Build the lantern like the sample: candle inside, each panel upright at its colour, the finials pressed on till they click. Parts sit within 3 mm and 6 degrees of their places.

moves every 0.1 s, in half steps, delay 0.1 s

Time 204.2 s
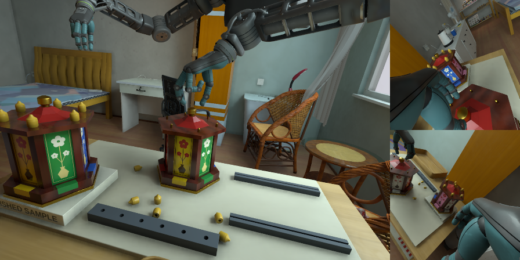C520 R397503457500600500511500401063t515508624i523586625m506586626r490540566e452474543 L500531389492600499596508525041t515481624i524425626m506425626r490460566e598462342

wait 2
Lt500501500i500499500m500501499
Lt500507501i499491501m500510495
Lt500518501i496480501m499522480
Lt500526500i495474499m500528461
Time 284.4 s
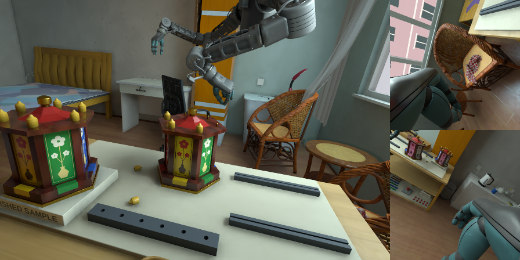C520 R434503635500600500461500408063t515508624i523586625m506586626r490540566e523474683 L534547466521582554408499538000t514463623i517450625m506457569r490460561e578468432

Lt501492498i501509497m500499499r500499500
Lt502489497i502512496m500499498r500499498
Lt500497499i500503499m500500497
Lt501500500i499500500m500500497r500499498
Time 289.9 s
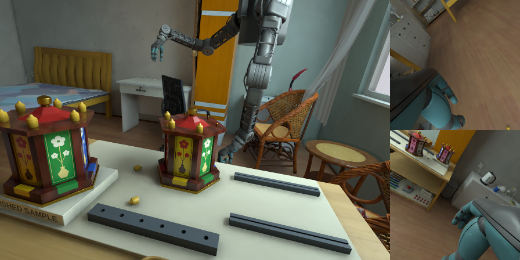C520 R433515634500600500461500408063t515508624i523586625m506586626r490540566e523485683 L552650512507599491600493502014t515474625i515432626m506456574r490460566e570519476

R500544500e500540500 L500544500e501542506
R500542500e500540500 L498540500e500540502
R500540500e500540500 L498538500e500540500
R500536500e500538500 L500536500e498538498
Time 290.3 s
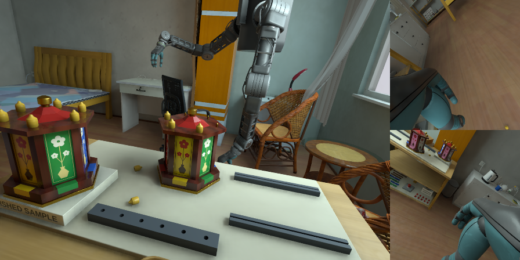C520 R433525634500600500461500408063t515508624i523586625m506586626r490540566e524495682 L552660512507599491600493502014t515474625i515432626m506456574r490460566e570529478

R500538500e500538500 L500538500e500540500
R500538500e500538500 L500538500e500540500
R500538500e500538500 L500538500e500540498
R500540500e500540500 L500540500e500540500
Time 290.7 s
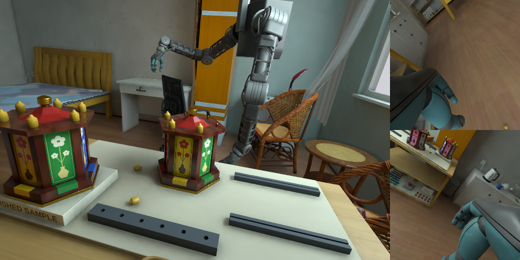C520 R433533634500600500461500408063t515508624i523586625m506586626r490540566e524503682 L552668512507599491600493502014t515474625i515432626m506456574r490460566e570537478

R500540500e500540500 L500540500e500540500
R500538500e500540500 L500538500e500540500
R500538500e500538500 L500538500e500540500
R500538498e500538500 L500538500e500540500
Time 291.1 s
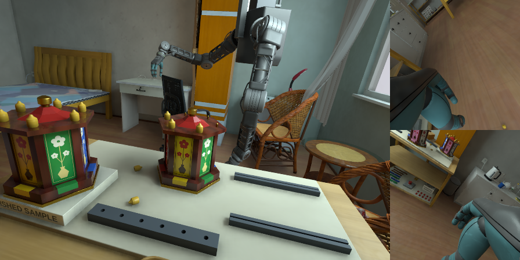C520 R433542634500600500461500408063t515508624i523586625m506586626r490540566e524512682 L553677512507599491600493502014t515474625i515432626m506456574r490460566e570546478

R500538500e500540500 L500540500e500540500
R500538500e500540500 L500540500e500540500
R500540500e500540500 L500538500e500540500
R500540500e500538500 L500538500e500540500
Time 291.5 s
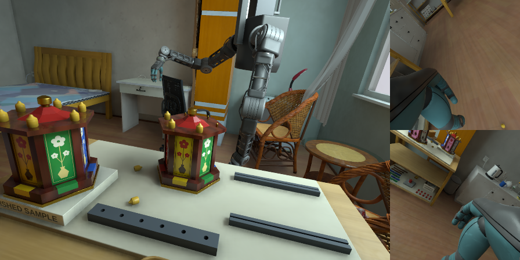C520 R433550634500600500461500408063t515508624i523586625m506586626r490540566e523520682 L552686512507599491600493502014t515474625i515432626m506456574r490460566e570554478

R500540500e500538500 L500540498e500540500
R500540500e500540500 L500540500e500540500
R500538500e500540500 L500538502e500540500
R500538500e500540500 L500538500e500540500
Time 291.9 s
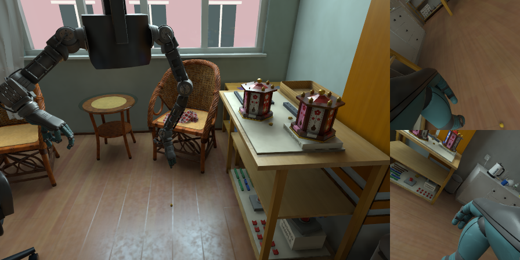C528 R378616436500600500600500492063t515508624i523586625m506586626r490540566e304585506 L458751587506599510467493594014t515474625i515432626m506456574r490460566e485619614

R500538500e500538500 L500538500e500540500
R500538500e500538500 L500538500e501540498
R500538500e500538500 L500538500e503540499
R500540500e500540500 L500540500e500540500
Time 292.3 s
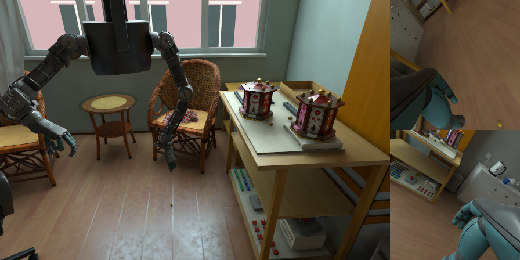C528 R378624436500600500600500492063t515508624i523586625m506586626r490540566e304594506 L458759587506599510467493594014t515474625i515432626m506456574r490460566e485628614

R500538500e500540500 L500538500e502540501
R500540500e500540500 L500540500e500540500
R500540500e500540500 L501540498e500542500
R500540500e500540500 L500540500e500542500
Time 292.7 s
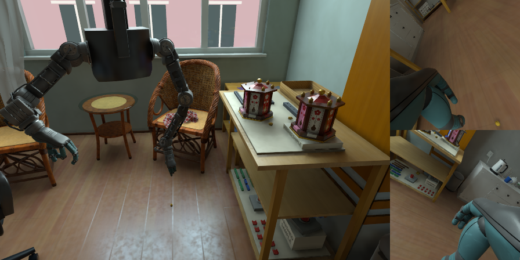C528 R378633436500600500600500492063t515508624i523586625m506586626r490540566e304603506 L458768587506599510467493594014t515474625i515432626m506456574r490460566e485637614

R500542500e500540500 L500542500e497542501
R500540500e500540500 L500540500e498540499
R500540500e500540500 L500540500e500540500
R500538500e500540500 L500538500e502540501
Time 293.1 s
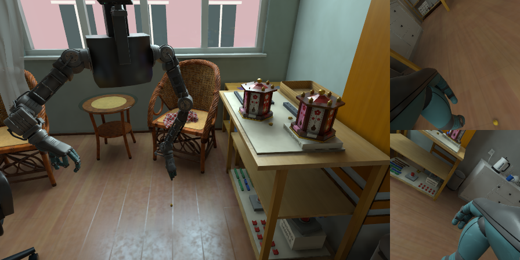C528 R378642436500600500600500492063t515508624i523586625m506586626r490540566e304611506 L458777587506599510467493594014t515474625i515432626m506456574r490460566e485645614

R500540500e500540500 L500538500e500540500
R500538500e500538500 L500538500e500540500
R500540500e500540500 L500540500e500540500
R500538500e500540500 L500538500e503540499
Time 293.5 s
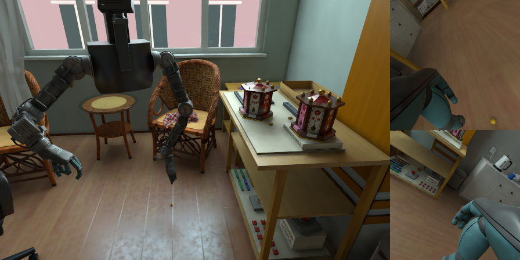C528 R378650436500600500600500492063t515508624i523586625m506586626r490540566e304620506 L458785587506599510467493594014t515474625i515432626m506456574r490460566e485654614

R500532500e499538497 L500532500e509538500
R500526500e499534497 L500526500e513532502
R500520500e499524497 L500520500e508524502
R500512500e500514500 L502514501e502514501
